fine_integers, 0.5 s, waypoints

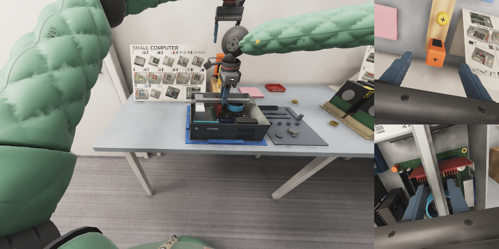R 655 -74 111, 0 0 -100, 99 12 0, 35. L 900 -62 293, 0 0 -100, -11 99 0, 80. Base. Camera 146 10 393, 74 11 -67, 15 -99 0
65451,-7406,11103,-20874,-23469,54,3500,90021,-6164,29255,1680,-31332,64,7952,0,0,0

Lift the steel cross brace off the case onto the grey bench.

65442,-7364,11045,-20974,-23388,51,1,90131,-6226,29172,1683,-31358,21,7952,17,22,4
